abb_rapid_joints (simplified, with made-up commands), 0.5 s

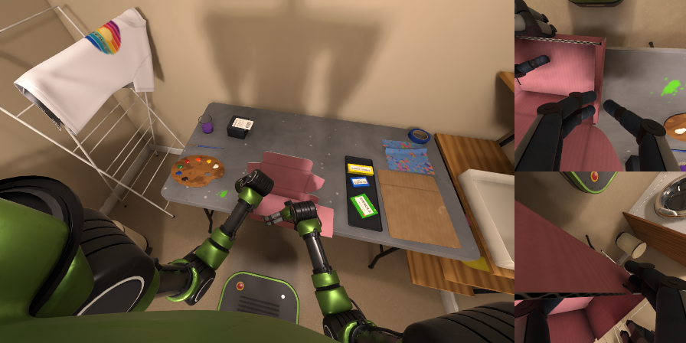R joints -23 -7 100 -2 -68 -103, 427 11 795, -5 63 -78, -69 54 48, 65, tips 0 -37 143, 12 42 146, -12 48 146. L joints -23 0 107 -39 -103 -76, 486 123 863, 25 -10 -96, 7 99 -8, 10, tips 0 13 144, 12 -14 146, -12 -14 146. Torso joints 656. Base. Camera 99 14 1650, 54 12 -83, 21 -98 0
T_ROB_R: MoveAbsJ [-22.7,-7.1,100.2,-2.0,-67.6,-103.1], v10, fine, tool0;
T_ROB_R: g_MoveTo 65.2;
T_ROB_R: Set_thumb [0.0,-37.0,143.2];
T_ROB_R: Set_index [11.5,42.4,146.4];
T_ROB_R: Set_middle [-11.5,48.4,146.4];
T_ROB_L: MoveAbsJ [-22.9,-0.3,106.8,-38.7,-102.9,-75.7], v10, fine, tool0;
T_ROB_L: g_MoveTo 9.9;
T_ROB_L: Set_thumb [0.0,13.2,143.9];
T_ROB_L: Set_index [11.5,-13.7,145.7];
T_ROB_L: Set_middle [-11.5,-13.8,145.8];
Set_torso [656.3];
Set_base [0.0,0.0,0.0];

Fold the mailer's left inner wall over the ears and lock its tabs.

T_ROB_R: MoveAbsJ [-22.6,-6.7,97.9,-0.7,-68.2,-102.9], v20, fine, tool0;
T_ROB_R: g_MoveTo 71.8;
T_ROB_R: Set_thumb [0.0,-45.6,145.5];
T_ROB_R: Set_index [11.5,42.7,146.4];
T_ROB_R: Set_middle [-11.5,43.3,146.7];
T_ROB_L: MoveAbsJ [-22.9,-0.6,104.4,-38.4,-100.8,-74.0], v30, fine, tool0;
T_ROB_L: g_MoveTo 0.0;
T_ROB_L: Set_thumb [0.0,-0.7,139.3];
T_ROB_L: Set_index [11.5,-2.6,142.5];
T_ROB_L: Set_middle [-11.5,-2.6,142.5];
Set_torso [655.4];
